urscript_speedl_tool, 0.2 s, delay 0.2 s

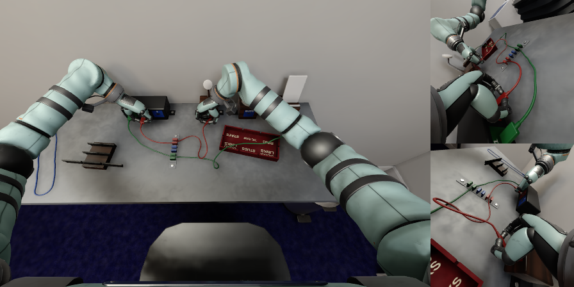R -26 484 369, 9 99 -13, -98 11 19, 0, tips 19 30 87, 15 47 93, 6 38 53. L -262 483 372, 1 100 -6, -99 1 10, 3, tips 14 -28 90, 15 -50 91, 5 -37 53. Base. Head 0 50. Camera 514, 0 86 50, 100 0 0

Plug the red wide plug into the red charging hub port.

speedl(in_tool([0.000, 0.000, 0.000, 0.00, 0.00, 0.00]), a=5) # right
rq_move(255) # right
set_thumb([0.000, 0.000, 0.000]) # right
set_index([0.000, 0.000, 0.000]) # right
set_middle([0.000, 0.000, 0.000]) # right
speedl(in_tool([0.000, 0.000, 0.000, 0.00, 0.00, 0.00]), a=5) # left
rq_move(255) # left
set_thumb([0.000, 0.000, 0.000]) # left
set_index([0.000, 0.000, 0.000]) # left
set_middle([0.000, 0.000, 0.000]) # left
set_base([0.000, 0.000, 0.00])
set_head([0.00, 0.00])
